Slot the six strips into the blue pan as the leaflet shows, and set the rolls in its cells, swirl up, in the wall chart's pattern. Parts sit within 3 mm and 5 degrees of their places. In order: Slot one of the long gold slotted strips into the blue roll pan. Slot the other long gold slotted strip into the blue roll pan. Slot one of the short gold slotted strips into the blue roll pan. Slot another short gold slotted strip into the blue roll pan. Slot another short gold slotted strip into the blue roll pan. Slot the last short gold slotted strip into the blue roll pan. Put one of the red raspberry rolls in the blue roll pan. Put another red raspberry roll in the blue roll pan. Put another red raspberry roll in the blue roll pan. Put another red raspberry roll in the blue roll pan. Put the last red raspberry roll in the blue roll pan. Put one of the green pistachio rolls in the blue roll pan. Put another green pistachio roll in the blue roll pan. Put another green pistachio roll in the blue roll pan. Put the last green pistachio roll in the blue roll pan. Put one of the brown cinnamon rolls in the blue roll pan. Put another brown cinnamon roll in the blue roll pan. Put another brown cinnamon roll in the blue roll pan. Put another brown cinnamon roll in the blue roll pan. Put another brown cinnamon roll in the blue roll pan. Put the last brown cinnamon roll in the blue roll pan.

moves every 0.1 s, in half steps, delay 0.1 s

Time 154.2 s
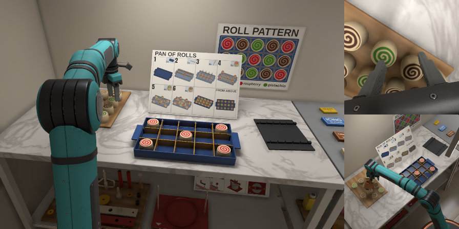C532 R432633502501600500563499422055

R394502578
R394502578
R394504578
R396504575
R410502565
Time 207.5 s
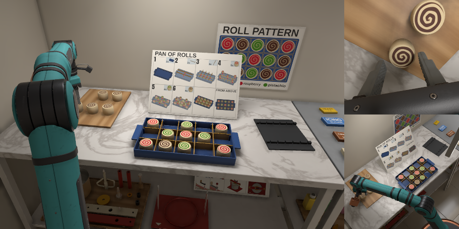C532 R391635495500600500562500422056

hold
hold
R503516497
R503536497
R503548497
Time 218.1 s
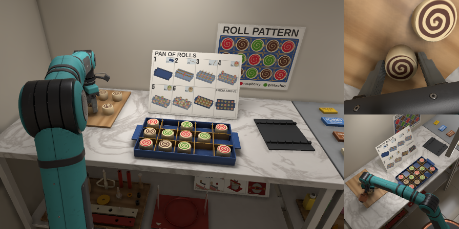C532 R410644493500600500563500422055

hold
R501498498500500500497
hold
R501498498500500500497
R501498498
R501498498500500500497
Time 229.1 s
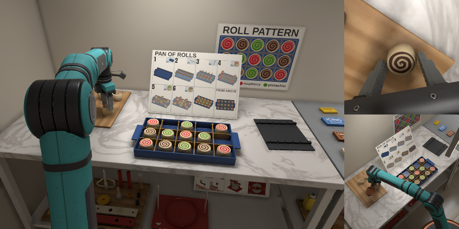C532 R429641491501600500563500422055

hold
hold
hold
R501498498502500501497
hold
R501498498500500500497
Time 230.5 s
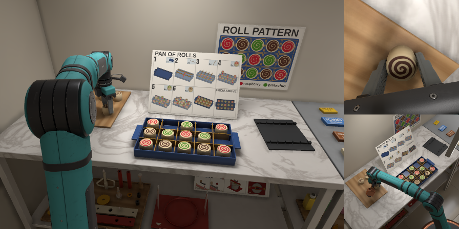C532 R428644491500600500563500422048

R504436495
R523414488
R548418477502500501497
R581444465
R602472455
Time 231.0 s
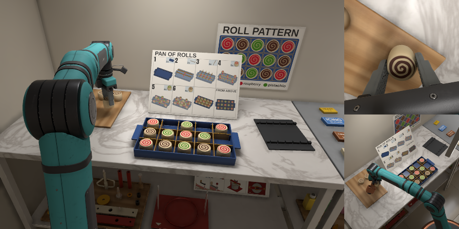C532 R432632490500600500563500422046

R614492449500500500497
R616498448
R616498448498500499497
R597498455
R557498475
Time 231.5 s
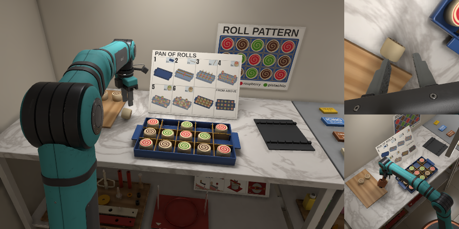C532 R457628479499600501563501422039

hold
hold
R496502502501508506525
R492504504501518514500
R489508507501526521500
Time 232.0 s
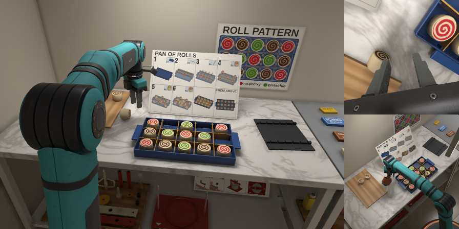C532 R464629477499600500562501422040

R488510508501530524500
R488510511500532526500
R485510511498534527500
R485510511496534527500
R487512510496532527500
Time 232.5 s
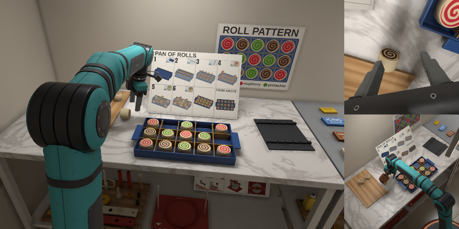C532 R461631479481598502541510409064

R487510510496532527500
R485510511494532526500
R485508511493532528500
R485510511490530528500
R487508510489530530500
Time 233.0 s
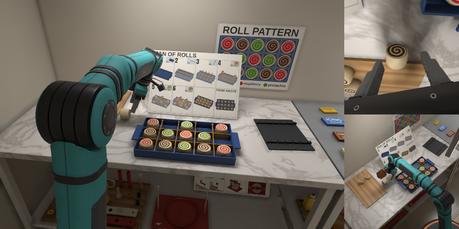C532 R458634482461592504514510401064

R487508510488528527500
R491508508488524524500
R489506507492518519500
R495502503495512512500
hold
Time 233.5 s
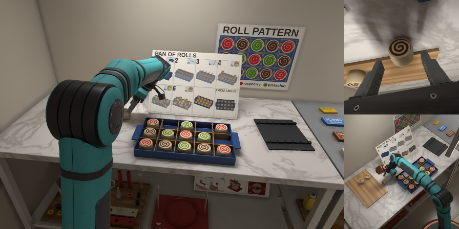C532 R455637484445583505492501400064

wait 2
R498498499
hold
R497498497
R494498498
hold
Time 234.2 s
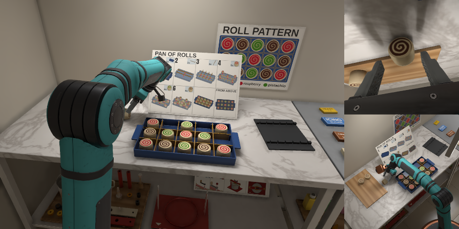C532 R455637485443582506489500401064

hold
hold
R487512500500498500500
R476526501
R470536501
R472536500
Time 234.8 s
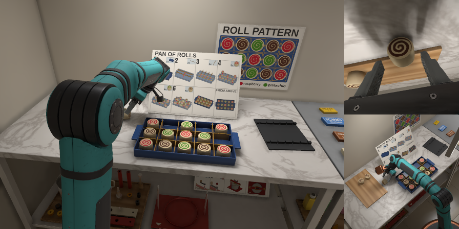C532 R452639485443582506490500401064

R476532501
R477530502
R484520500
hold
hold
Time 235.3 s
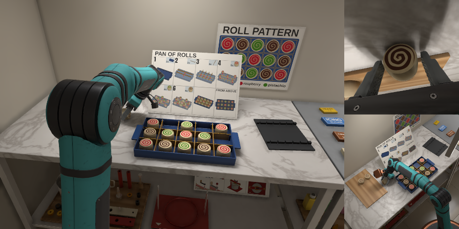C532 R447647485443582506490500400064

hold
hold
R500498500500500500497
hold
R498500499500500500497
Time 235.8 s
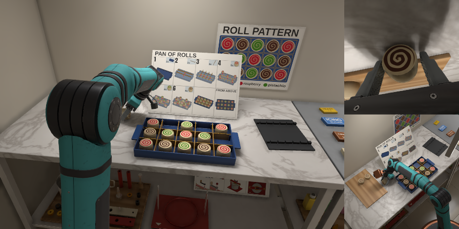C532 R447647485443582506490500400061

hold
R500498497500500500497
hold
R501496498500500500497
R498498499
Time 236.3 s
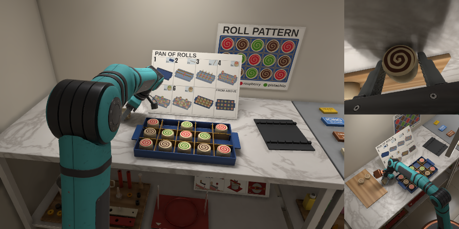C532 R447647485443582506490500400052

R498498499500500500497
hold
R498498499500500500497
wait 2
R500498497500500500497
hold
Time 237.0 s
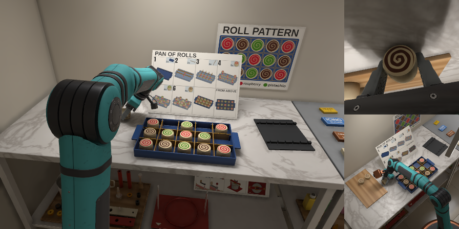C532 R447647485443582506490500400047

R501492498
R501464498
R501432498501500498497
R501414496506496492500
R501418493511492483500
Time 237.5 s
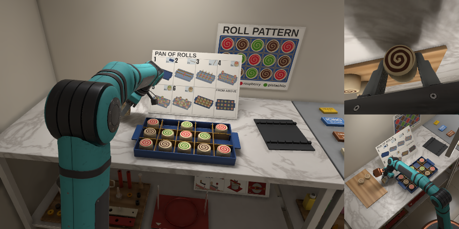C532 R447640485443582506490500400047

R502442491516488474500
R505468491518484468500
R508488491519482464500
R507492488518482463508
R507494488516482462508
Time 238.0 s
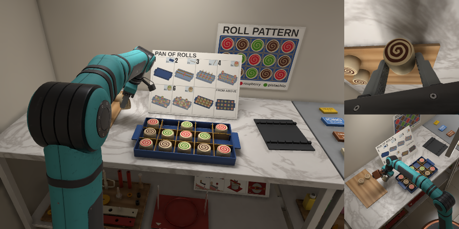C532 R448631484462592512503514401046

R507494488516482462500
R507496488515480460508
R507496488515480460500
R507496488513480459508
R507496488512480461500
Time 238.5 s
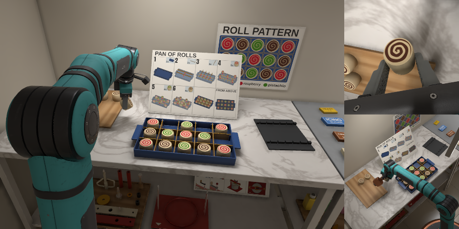C532 R450630482488597520524522406045

R507498488509480461508
R507496488509482461500
R509496489508482462500
R507498488508482462508
R507498488505484463500
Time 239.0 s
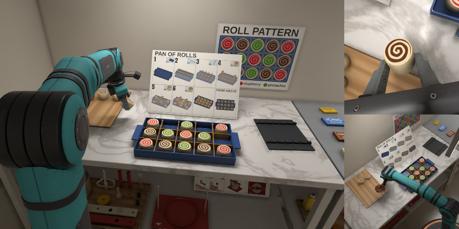C532 R452630479515595528545519413044

R506498489504484464500
R506500489502486466508
R505504491501486467500
R506508489500488469500
R505516491500488472508
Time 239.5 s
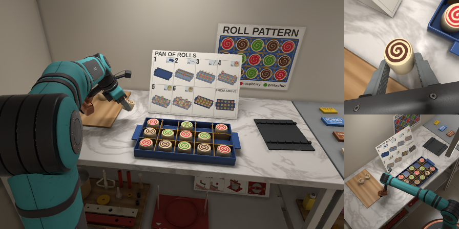C532 R453631477536587534559507419043

R504534493501492480500
R502550494502496488500
R501558496
R501556498500500500508
R501544498
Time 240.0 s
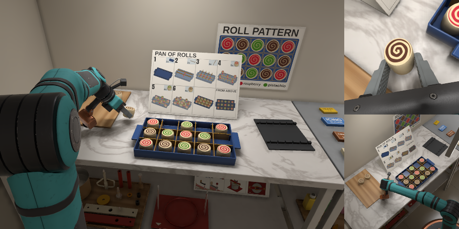C532 R454641476545582536563500422043

R501528498
R500512497
R500502497
hold
hold
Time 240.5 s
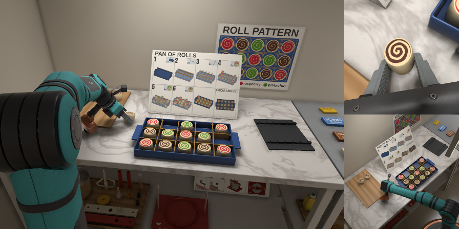C532 R454646476545582536563500422043

R501498498500500500512
R501496498
hold
R501490498
R501466498
R501438498499500502500
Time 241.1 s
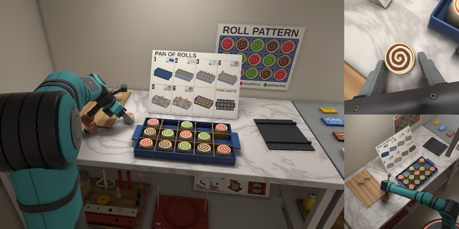C532 R454646477545582536563500422055

R500424497492500509500
R500430497486500517500
R498458499480500527500
R497482497476500532500
R498500496474500535500
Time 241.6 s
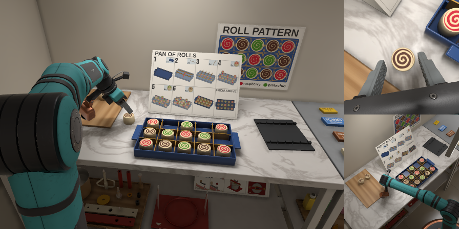C532 R454633476537588530563500422055

R498506496472500534500
R498510496474500535500
R498510496474500535500
R498508496477500531500
R498506496481500523500
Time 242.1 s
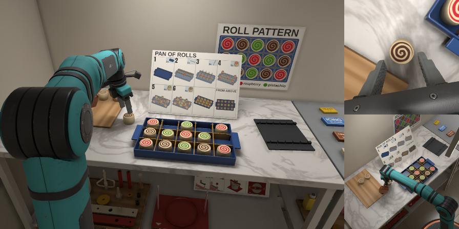C532 R453634476511599509563500422055

R497504497489500514500
hold
hold
hold
R501498498
hold
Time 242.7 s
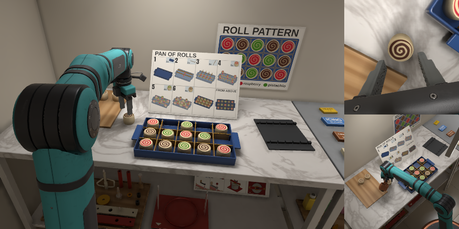C532 R453636476500600500563500422055

R503498497
R503498497
hold
R501498498
hold
R501498498
hold
R504498501
R509498508
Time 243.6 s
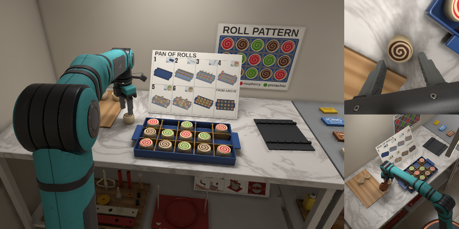C532 R453636476500600500563500422055

R511498509
hold
R503496500
hold
hold
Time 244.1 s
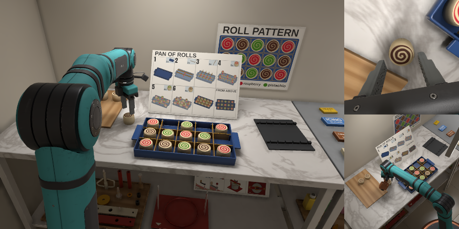C532 R455636477500600500563500422055

hold
hold
hold
R498496499
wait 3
R500522497
R500544497
R501560498
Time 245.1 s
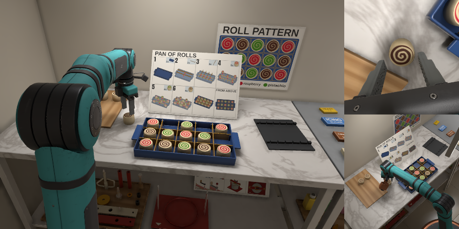C532 R454638477500600500563500422055

R501554498
R501534498
R500514497
hold
hold
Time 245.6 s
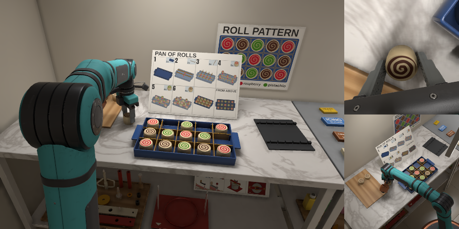C532 R455647477500600500563500422055

hold
R501498498500500500497
R501500498
hold
R498498499500500500497
hold
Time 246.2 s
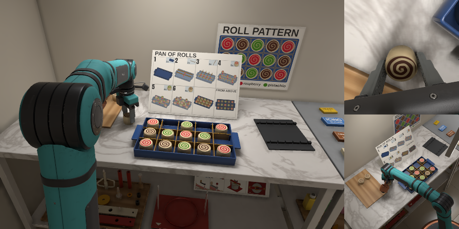C532 R455647477500600500563500422050

R500498497500500500497
hold
hold
hold
R500492500500500500497
R500468500
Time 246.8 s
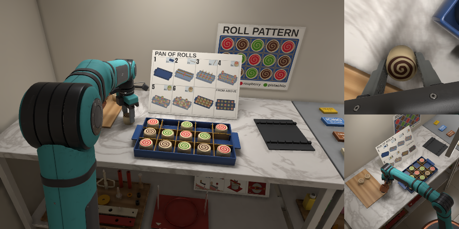C532 R455647477500600500563500422047

R501436498
R509408495
R523400488500500500497
R555424478
R586458468
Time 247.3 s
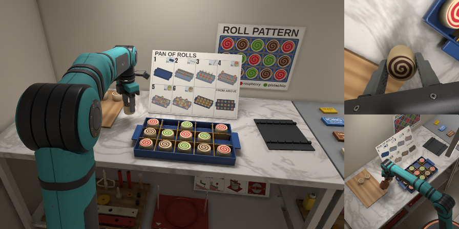C532 R457631476500600500563500422045

R607486461
R614496459
R614496456500502500497
R614498456
R611500457
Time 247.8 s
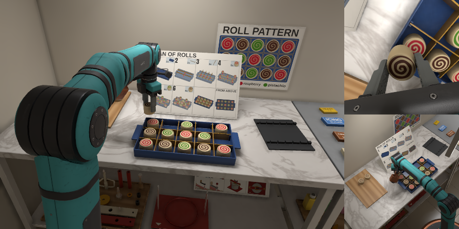C532 R481628468499600500563500422044

R604506462
R579522470
R551534480
R523530491500500497500
hold
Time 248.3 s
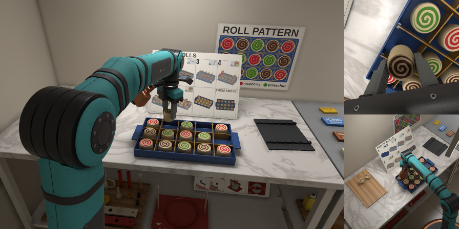C532 R500633462499600500563501422043

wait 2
R498496499500500500497
hold
R498508499
R498528496
R498546496
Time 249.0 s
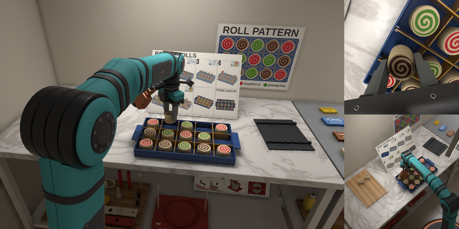C532 R501635462500600500563500422042

R498552496
R498546499
R498532499
R498518499
hold
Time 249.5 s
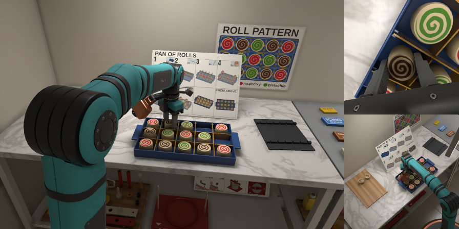C532 R501645462500600500563500422042

hold
hold
R498496499500500500513
hold
hold
R500492497
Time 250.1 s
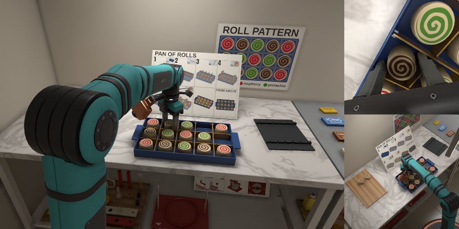C532 R501646462500600500563500422055

R500468497
R496438499
R479418513
R457422530
R431450552
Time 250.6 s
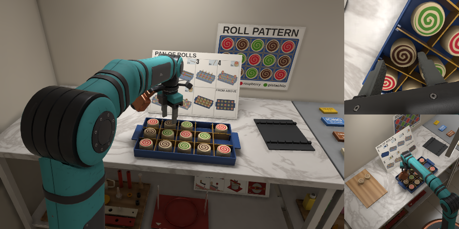C532 R499635463500600500563500422055

R413480568
R404500576
R401504579
R403504580
R404504582
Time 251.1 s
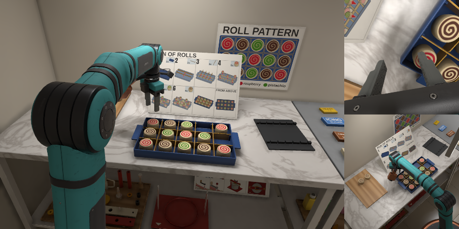C532 R479631478500600499562499422055

R406504583
R407504584
R409504585
R410504587
R412504588
